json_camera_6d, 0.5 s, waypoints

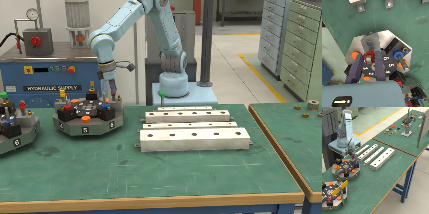R -185 -65 1401, 18 90 40, 6 39 -92, 29. Base. Camera 655, 0 -92 -40
{"arm": {"position": [-0.185, -0.065, 1.401], "rotation": [0.982, -0.189, -0.018, 0.059, 0.395, -0.917], "gripper": 0.029}, "base": [0.000, 0.000, 0.000]}

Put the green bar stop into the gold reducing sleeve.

{"arm": {"position": [-0.145, -0.103, 1.422], "rotation": [0.907, -0.410, -0.096, 0.094, 0.420, -0.903], "gripper": 0.035}, "base": [0.000, 0.000, 0.000]}
